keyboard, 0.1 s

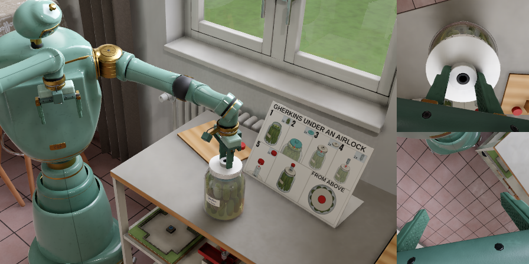R -456 854 1313, 0 100 0, 94 0 34, 110. L 95 963 1214, 0 100 -1, -40 1 92, 37. Base. Camera 1177, 0 57 82, 100 0 0

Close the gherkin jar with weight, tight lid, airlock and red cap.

L> f1 e11 x9
